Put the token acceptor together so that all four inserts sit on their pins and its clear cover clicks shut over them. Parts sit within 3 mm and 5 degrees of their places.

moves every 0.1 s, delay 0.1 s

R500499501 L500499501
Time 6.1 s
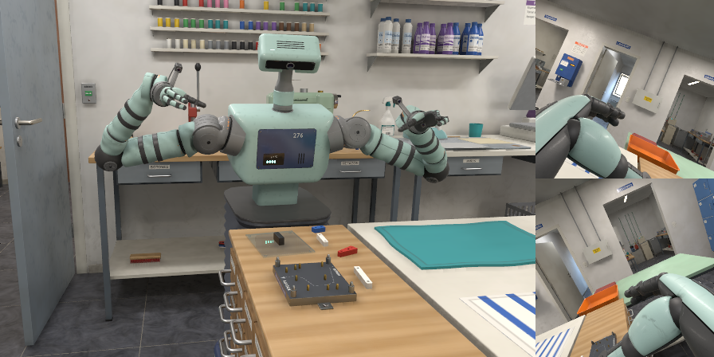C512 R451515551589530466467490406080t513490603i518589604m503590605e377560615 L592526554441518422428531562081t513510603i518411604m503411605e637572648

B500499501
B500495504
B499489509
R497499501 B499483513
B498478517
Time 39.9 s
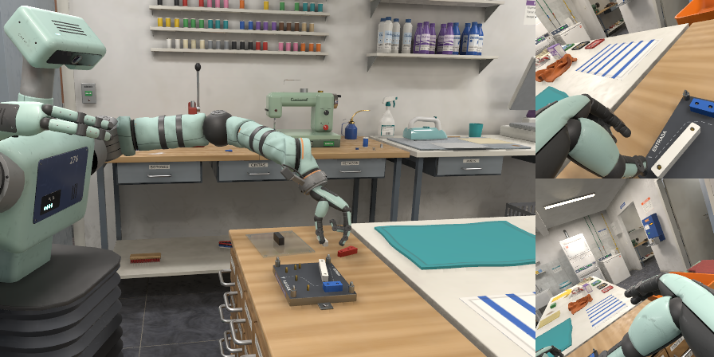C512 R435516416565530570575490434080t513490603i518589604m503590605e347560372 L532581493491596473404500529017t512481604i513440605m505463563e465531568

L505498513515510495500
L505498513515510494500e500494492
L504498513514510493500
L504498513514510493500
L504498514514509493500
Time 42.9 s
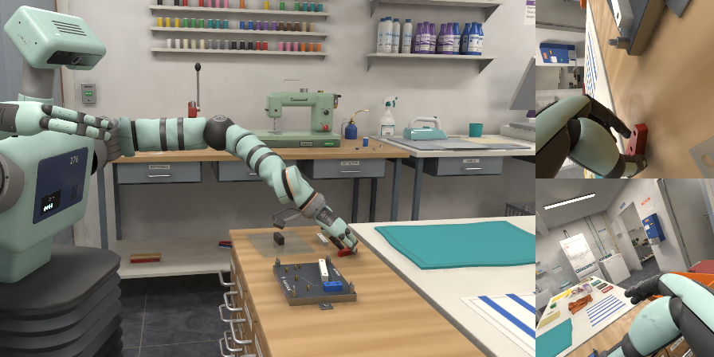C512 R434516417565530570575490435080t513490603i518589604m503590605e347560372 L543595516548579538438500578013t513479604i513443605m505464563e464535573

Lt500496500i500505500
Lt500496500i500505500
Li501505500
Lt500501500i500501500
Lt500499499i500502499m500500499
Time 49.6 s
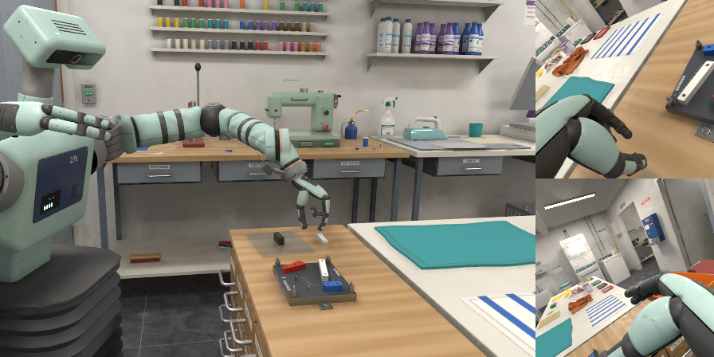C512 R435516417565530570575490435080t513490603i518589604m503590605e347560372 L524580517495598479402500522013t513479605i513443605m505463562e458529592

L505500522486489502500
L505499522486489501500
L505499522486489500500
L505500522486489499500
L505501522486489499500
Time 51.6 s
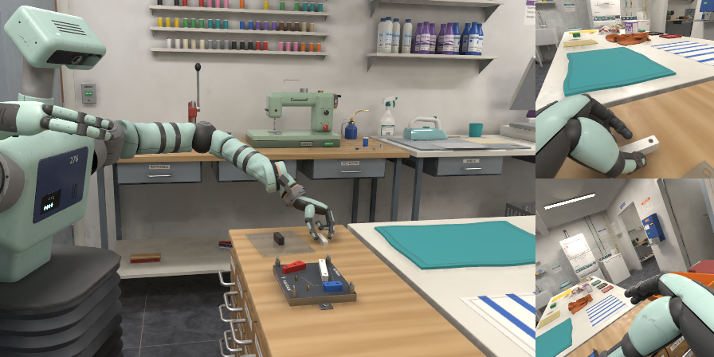C512 R435515417565530570575490435080t513490603i518589604m503590605e347560372 L532595537512575434402500482011t513477605i513444605m505463562e448543608

hold
Lt500496500i500503500
Lt500494500i500505500
Li500505500
Lt500494500i500506500
Lt500494500i501506500
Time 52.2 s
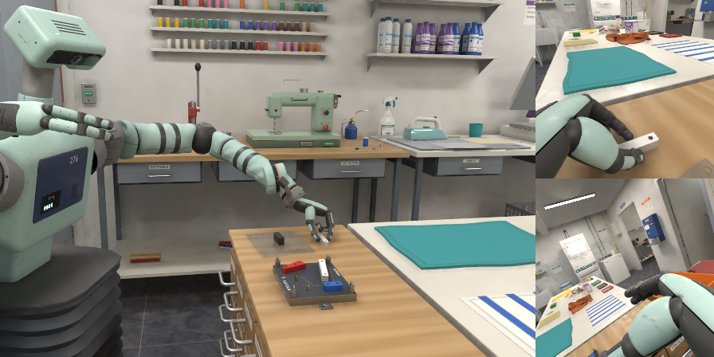C512 R435515417565530570575490435080t513490603i518589604m503590605e347560372 L532595537512575434402500482004t513472605i513448606m505463562e448544608

Lt500498499i500502499
Lt500497499i500503499m500500499
Lm500500498
hold
hold
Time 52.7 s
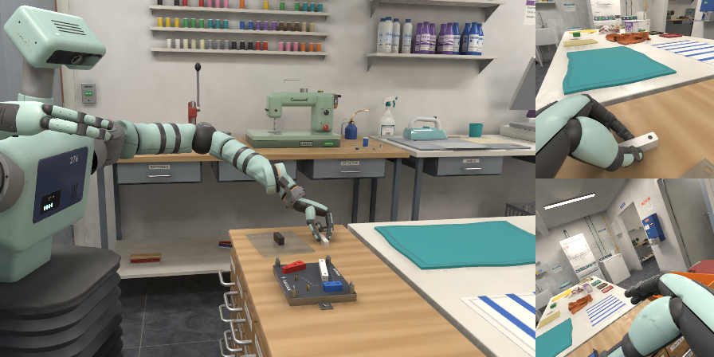C512 R435515417565530570575490435080t513490603i518589604m503590605e347560372 L532595537512575434402500482002t513471605i513449606m505463562e448544608

L498486500
L498474497
L496470488500499500500
L493470477500498500500
L491478466500497500500
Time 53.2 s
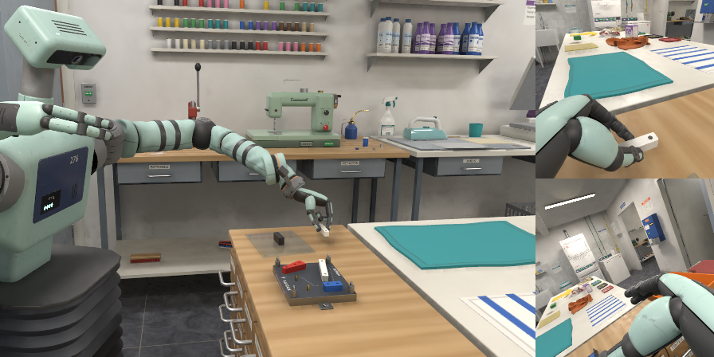C512 R434515417565530570575490435080t513490603i518589604m503590605e347560372 L531585533513574434402500481002t513471605i513449606m505463561e449539607

L489488457500496500500
L489494453500495500500e518505475
L488497452500495500500e519506471
L487498452500495499500e519508468
L488498452499495499500e518508464
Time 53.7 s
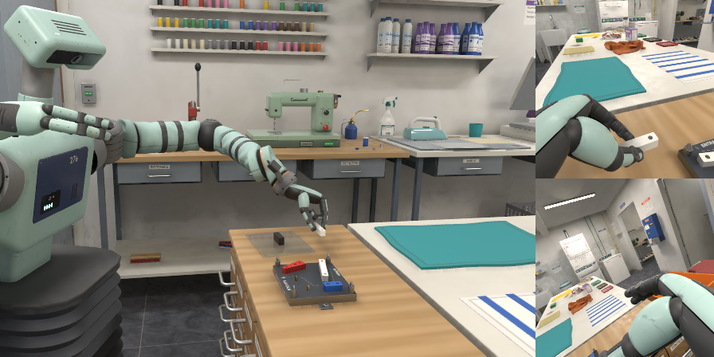C512 R435516417565530570575490434080t513490603i518589604m503590605e347560372 L524581509518575436404500473002t513471605i513449606m505463561e458542593

L488498452499495500500e517507461
L488498452500495500500e515506457
L488500452500495500500e513506455
L488499453500496500500e510504454
L488502457500496500500e506506456
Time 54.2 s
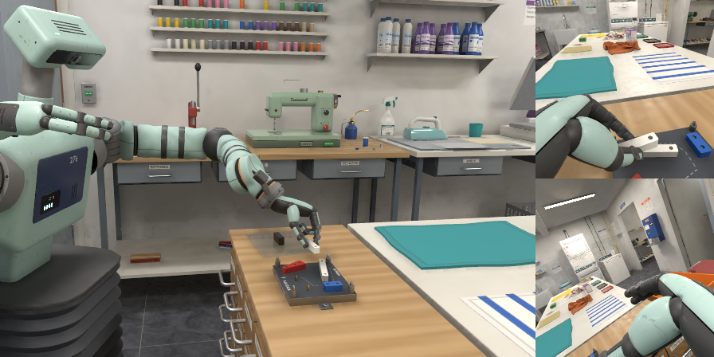C512 R435516416565530570575490434080t513490603i518589604m503590605e347560372 L517581482524575438407500463002t513471605i513449606m505463561e465544569

L490506463500496500500e503507460
L492512474500497499500e501509470
L495515485
L497509494
L499502500499500500500
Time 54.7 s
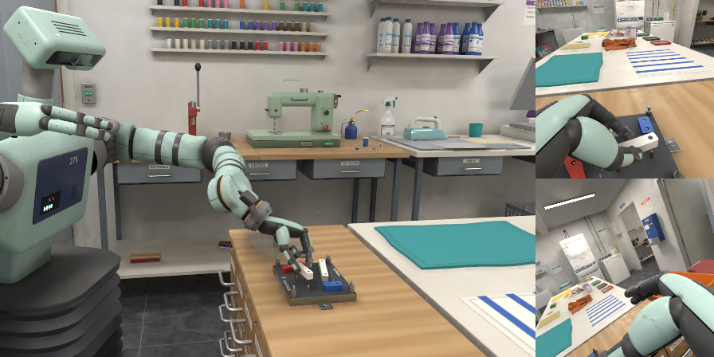C512 R435516416565530570575490434080t513490603i518589604m503590605e348560372 L513587466528575440409500459002t513471605i513449606m505463561e465549556

L499499502
hold
hold
L499500501500499500500
L499501502500498500500e498509498
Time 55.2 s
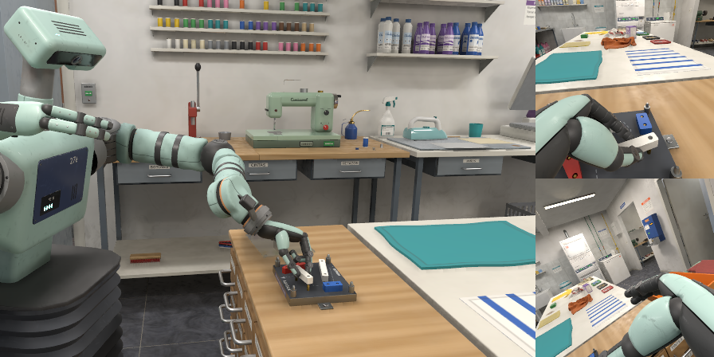C512 R434516416565530570575490434080t513490603i518589604m503590605e348560372 L513588466528574439409500458002t513471605i513449606m505463561e465549556

L498501502e498513499
L499502501e498511499
L499503501e498511498
L499503501e497511499
L499504501e498511499
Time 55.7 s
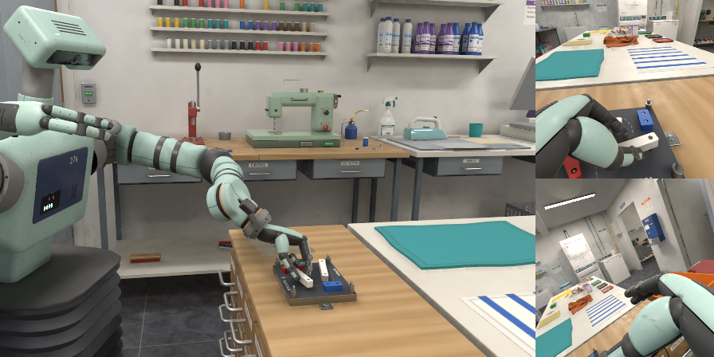C512 R435516416565530570575490435080t513490603i518589604m503590605e347560372 L513590466529574440410500457002t513471605i513449606m505463561e464555555

L499504501e498510499
hold
L499499502
hold
hold
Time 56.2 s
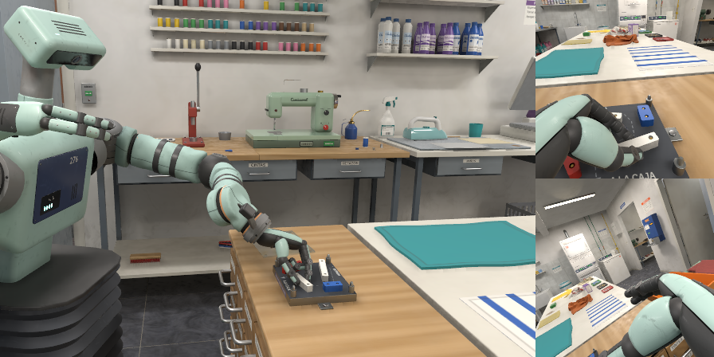C512 R435516416565530570575490434080t513490603i518589604m503590605e348560372 L513591466529574440410500457002t513471605i513449606m505463561e463558555

L499499501t500498499i500502499
Lt500499500i500501500
Lt500501500i500499500
L499498501t500502500i500498500
L499496501t500502500i500498500
L499494501t500503500i500497500
L499485504t500506500i500495500
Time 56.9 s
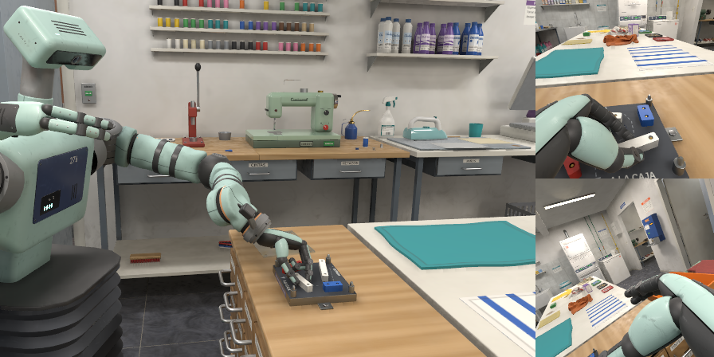C512 R435516417565530570575490435080t513490603i518589604m503590605e348560372 L513591466529574440410500457005t513473605i513448606m505463561e463558555

L498477508t500502500i500499500m500500501
L495477521500501500500t500506500i500495500
L493481534500502500500e500490535
L492488544500503500500t500503499i500497499m500500501e496492544
L492494549500503501500e492496549
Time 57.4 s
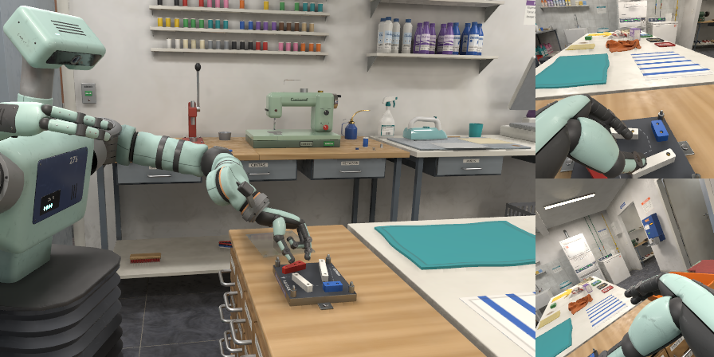C512 R435516416565530570575490435080t513490603i518589604m503590605e347560372 L512581477528574439409500459014t513479605i513442606m506463561e463553570

L491497550501503501500e488496549
L491499550501503500500e484495549
L491499550501503500500e480493548
L491500550501503501500e477492547
L491499550500503501500e474490544
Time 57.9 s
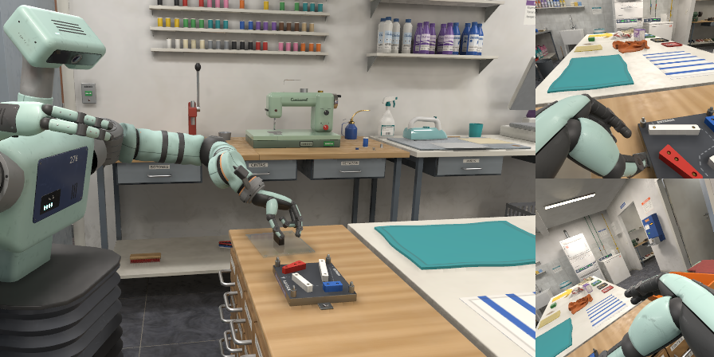C512 R435516417565530570575490435080t513490603i518589604m503590605e347560372 L508580502525575438407501464014t513479604i513442605m506463562e457551593

L492500549500503500500e471488542
L492502546501503500500
L492505541501503501500
L494511531
L496515520500502500500
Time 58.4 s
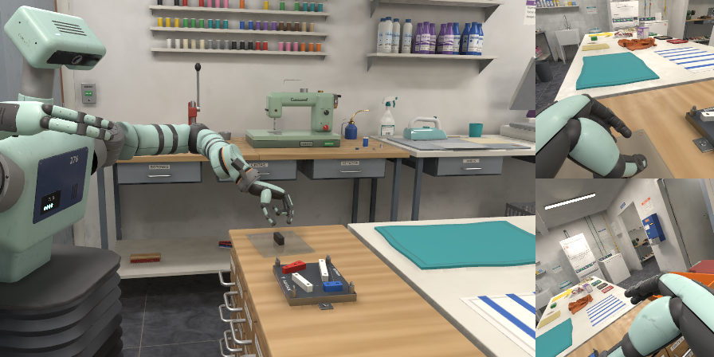C512 R434515417565530570575490435080t513490603i518589604m503590605e347560372 L505583529520576438405500469014t513479604i513442605m506463562e440544617

L498510509
hold
hold
hold
L499499501
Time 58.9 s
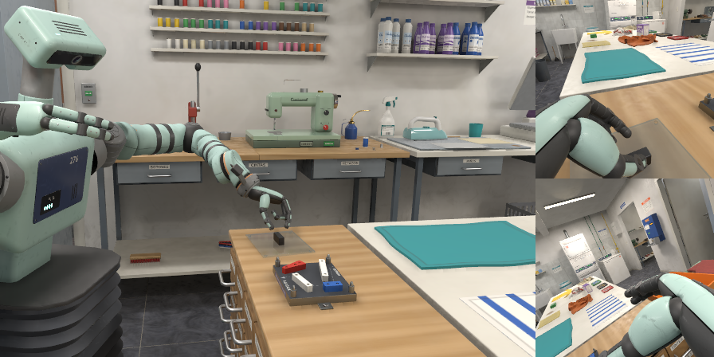C512 R435515417565530570575490435080t513490603i518589604m503590605e348560372 L504587533519576437404500471014t513479604i513442605m506463562e438545619

hold
L499501501
L499506500
L500510500
L500511500500499500500
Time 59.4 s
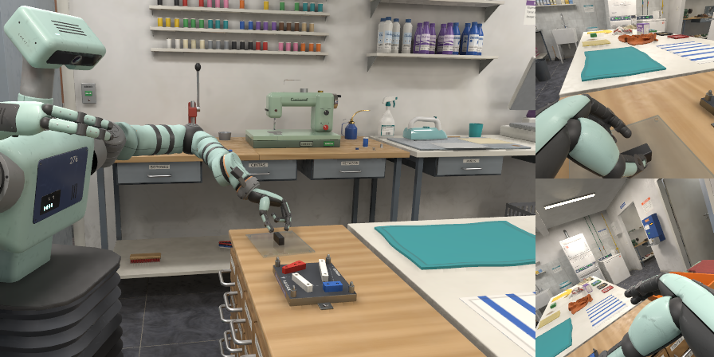C512 R435515417565530570575490435080t513490603i518589604m503590605e348560372 L504589533519576437404500471014t513479604i513442605m506463562e438546618

L499510501i500499500
L499508501t500498500i500501500m500500499
L499505500t500499500m500500501
L499502500t500499500i500501500m499500500
Lt500499500m500500499
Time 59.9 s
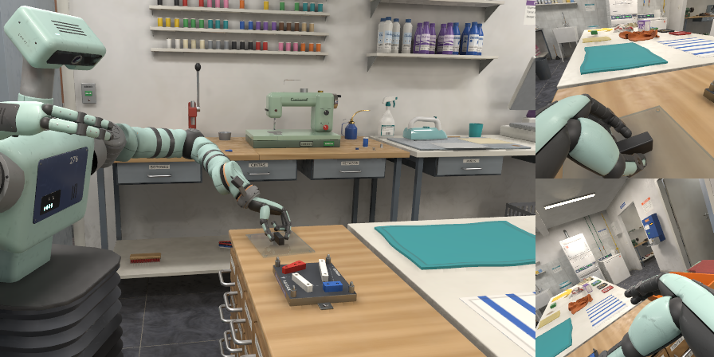C512 R435515417565530570575490435080t513490603i518589604m503590605e348560372 L504594533520576438405500470013t513478604i513442605m506463562e438550618

Lt500501500i500499500m499500500
Lt500499500i500501500m500500499
Lm500500501
Lt500496500i500503500
hold
Lt500496500i500503500
Lt500497500i500503500
Lt500497500i500503500
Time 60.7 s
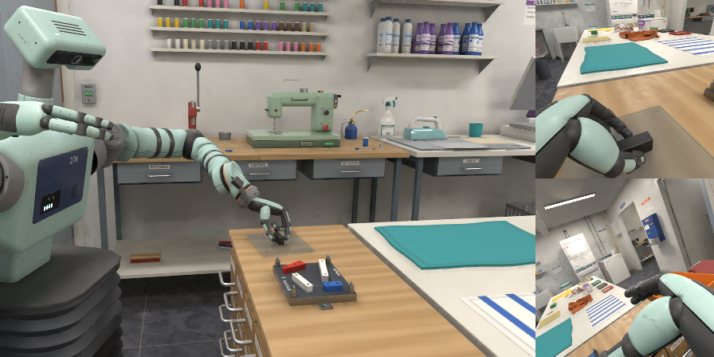C512 R435515417565530570575490435080t513490603i518589604m503590605e348560372 L504594533520576438405500470008t513475604i513445605m505463562e438550618

Lt500502500i500503500
Li500503500
Li500503500
Li500504500
Lt500499500i499500500
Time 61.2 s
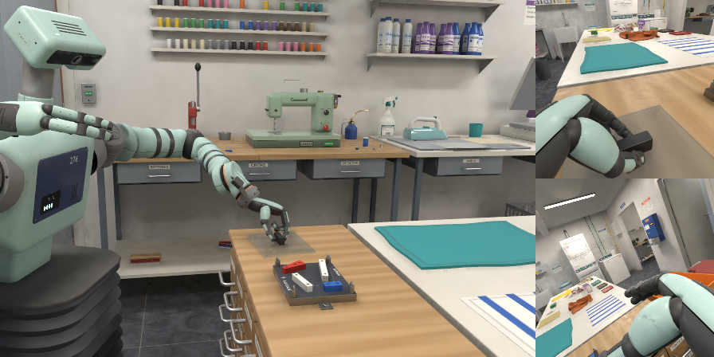C512 R435515417565530570575490435080t513490603i518589604m503590605e348560372 L504594533520576438405500470007t513476604i513449605m505463562e438550618

Lt500498500i500501500m500500499
Lt500497500m500500498
hold
Li500501500
Lt500498500i500502500m500500499
Li500502499
Lt500497499
Li500502499
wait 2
L499487500t500497500
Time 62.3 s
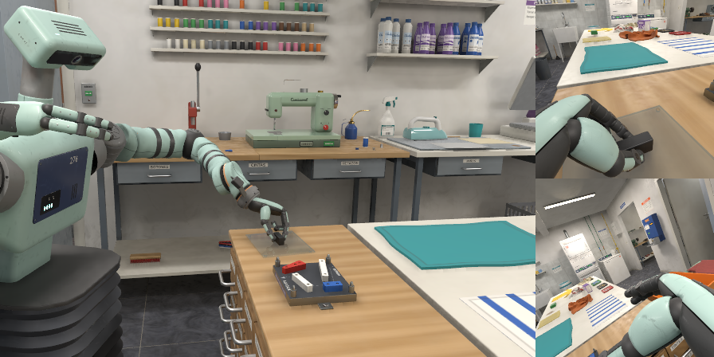C512 R435515417565530570575490435080t513490603i518589604m503590605e348560372 L504594533520576438405500470005t513474604i513450605m505463560e438550618

L499475499
L501468492500501500500
L504466483e514485489
L508473472500502500500
L511483462
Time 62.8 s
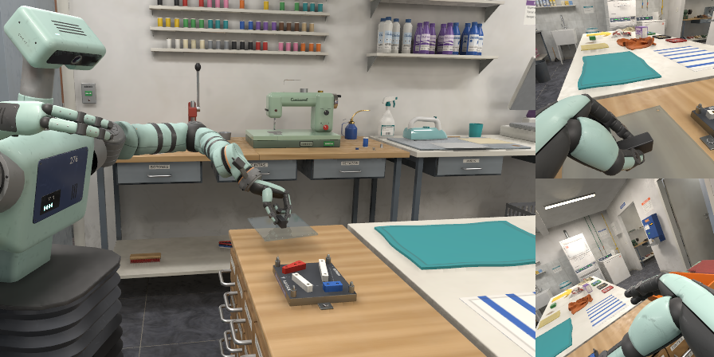C512 R434515417565530570575490434080t513490603i518589604m503590605e347560372 L506580527519576438404500471005t512474605i513450605m505463560e441544616

L513491456500502500500
L513496453500503500500
L513498453500503499500
L512498454499503499500e523506459
L512498454499503499500e520503457
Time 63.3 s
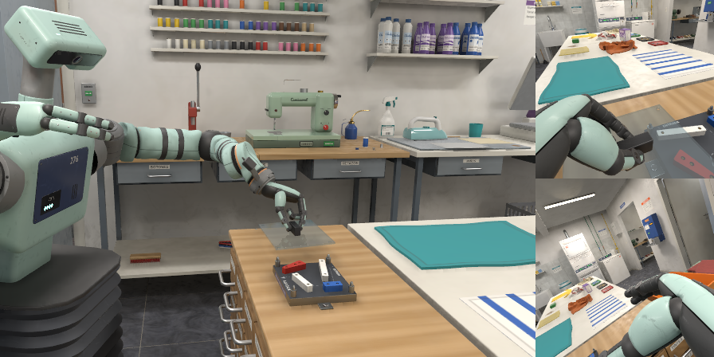C512 R435516417565530570575490434080t513490603i518589604m503590605e348560372 L513578499515576437403499477005t512474605i513450605m505463560e458548592

L513499454500503499500
L512501457500502500500
L510505462500502500500
L508510473
L505514485499501499500
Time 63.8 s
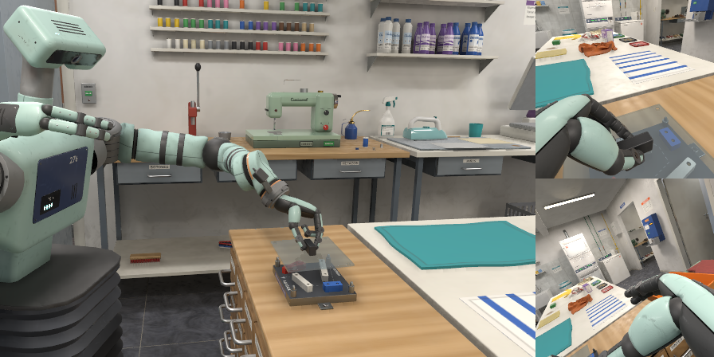C512 R435516416565530570575490434080t513490603i518589604m503590605e347560372 L518580477512576437402499481005t512474605i513450605m505463560e464550573

L502509494
hold
hold
hold
L498500501499499502500
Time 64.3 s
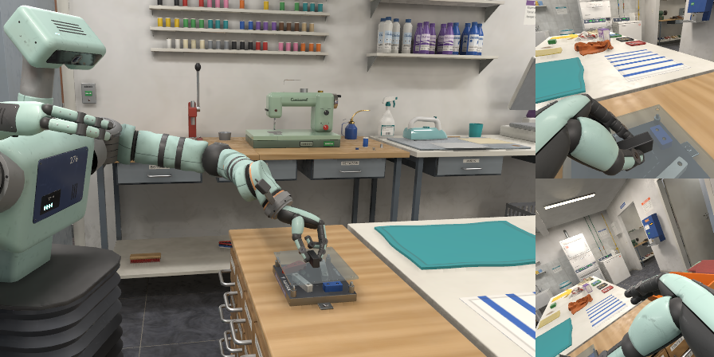C512 R434515417565530570575490435080t513490603i518589604m503590605e347560372 L520583474512576436402500482005t512474605i513450605m505463560e464553568

L498501501498499503500
L499501502499500502500
L499501502
L499501501
L499502501
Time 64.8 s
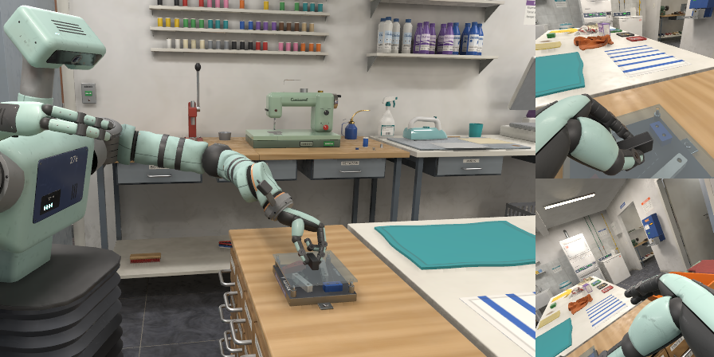C512 R435516417565530570575490434080t513490603i518589604m503590605e347560372 L519585474510575435402496481005t512474605i513450605m505463560e464553568

L499503502
L499502502
L499501501
L499499501
hold
